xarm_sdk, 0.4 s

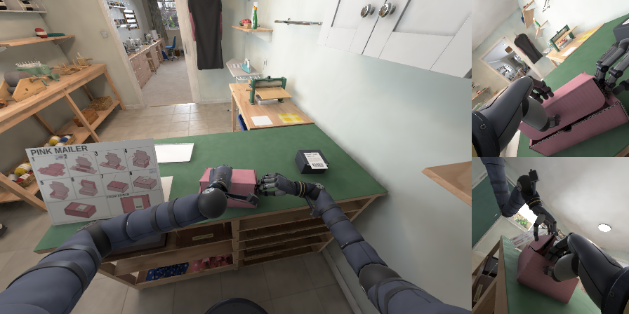R 511 -126 71, 12 86 -50, 8 49 87, 12, tips 15 33 125, 21 60 125, 3 61 125, -12 60 122, -27 63 109. L 520 6 126, 41 -5 -91, -91 11 -41, 43, tips 15 -18 124, 21 -75 125, 4 -77 125, -12 -74 121, -27 -76 109. Base. Head -3 42. Camera 130 -4 605, 75 -4 -67, -5 -100 0
right.set_servo_cartesian([510.6, -126.2, 71.0, 120.0, -0.2, 171.7])
right.set_gripper_position(110)
right.move_thumb(14.9, 33.2, 124.6)
right.move_index(21.0, 60.2, 125.2)
right.move_middle(3.2, 61.1, 125.2)
right.move_ring(-12.3, 60.5, 121.7)
right.move_little(-27.1, 62.5, 109.3)
left.set_servo_cartesian([520.1, 6.2, 125.7, -155.8, 0.0, -96.7])
left.set_gripper_position(378)
left.move_thumb(15.1, -18.5, 123.7)
left.move_index(21.2, -74.9, 125.0)
left.move_middle(4.3, -77.4, 125.0)
left.move_ring(-12.5, -73.6, 121.4)
left.move_little(-27.1, -76.2, 109.4)
base.move(0.0, 0.0, 0.0)
head.move(-3.0, 41.9)

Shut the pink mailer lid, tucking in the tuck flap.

right.set_servo_cartesian([511.7, -125.7, 61.4, 121.0, -1.1, 171.5])
right.set_gripper_position(3)
right.move_thumb(14.8, 34.1, 124.6)
right.move_index(21.0, 60.8, 125.3)
right.move_middle(4.7, 43.7, 116.8)
right.move_ring(-12.2, 60.1, 121.7)
left.set_servo_cartesian([525.9, 6.4, 121.4, -154.7, 0.0, -96.4])
left.set_gripper_position(246)
left.move_thumb(15.0, -22.1, 123.3)
left.move_index(21.2, -74.8, 125.0)
left.move_middle(4.2, -77.7, 125.0)
left.move_ring(-12.5, -73.8, 121.4)
left.move_little(-27.2, -76.1, 109.4)
